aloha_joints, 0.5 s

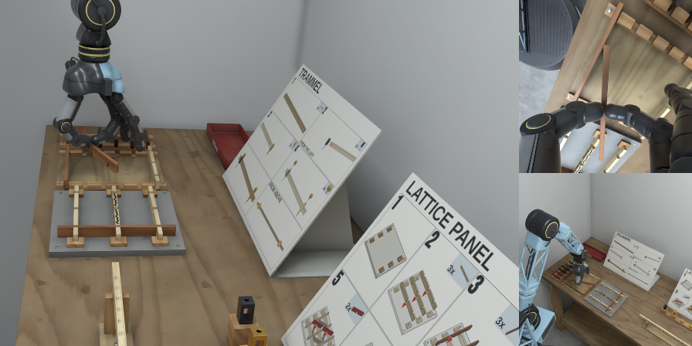R joints 25 21 12 129 -9 31 -14, 527 -116 66, -1 0 -100, 99 15 -1, 0, tips 0 -15 159, 30 95 176, 0 9 160, -30 95 176. Torso joints 490. Camera 115 -1386 569, 51 78 -38, 86 -50 11
[0.430, 0.365, 0.214, 2.259, -0.154, 0.539, -0.250, 0.00, 0.000, -0.015, 0.159, 0.030, 0.095, 0.176, 0.000, 0.009, 0.160, -0.030, 0.095, 0.176, 0.490]

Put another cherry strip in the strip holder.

[0.269, 0.360, 0.130, 2.272, -0.098, 0.518, 0.133, 0.00, 0.000, -0.006, 0.154, 0.030, 0.096, 0.176, 0.000, -0.005, 0.152, -0.030, 0.095, 0.176, 0.490]
